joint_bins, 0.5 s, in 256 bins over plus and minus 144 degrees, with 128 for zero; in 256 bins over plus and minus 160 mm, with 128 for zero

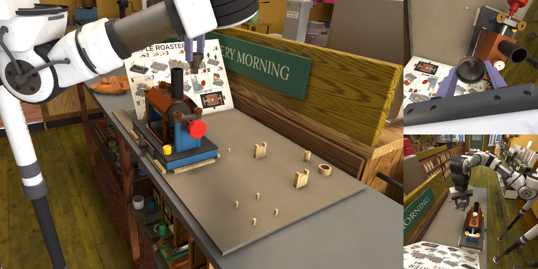R joints 18 110 -78 107 -67 95 135, 593 285 293, 0 -1 -100, -69 -73 0, 54. Torso joints 661. Base. Camera 395 -601 494, 22 86 -46, 97 -24 2

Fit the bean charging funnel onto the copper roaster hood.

125 130 129 136 130 124 139 102 128 128 128 128
